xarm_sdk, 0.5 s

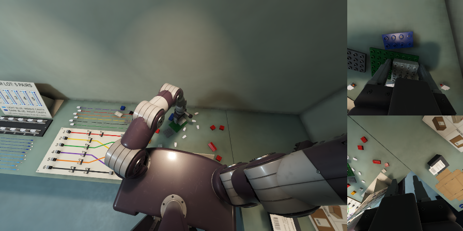R 192 -427 403, 0 -1 -100, -49 -87 1, 42. L 494 67 25, -1 0 -100, 83 -55 -1, 74. Base. Head 12 60. Camera 8 12 926, 49 10 -87, 21 -98 0
right.set_servo_cartesian([192.5, -426.8, 403.2, 179.6, -0.1, -29.6])
right.set_gripper_position(383)
left.set_servo_cartesian([493.6, 66.7, 24.7, -179.7, 0.1, 56.4])
left.set_gripper_position(672)
base.move(0.0, 0.0, 0.0)
head.move(11.9, 60.0)

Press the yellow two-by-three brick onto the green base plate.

right.set_servo_cartesian([192.1, -426.7, 403.1, 179.6, -0.1, -29.7])
left.set_servo_cartesian([470.8, 85.8, 60.6, -180.0, 2.8, 50.8])
base.move(-0.1, 0.0, 0.0)
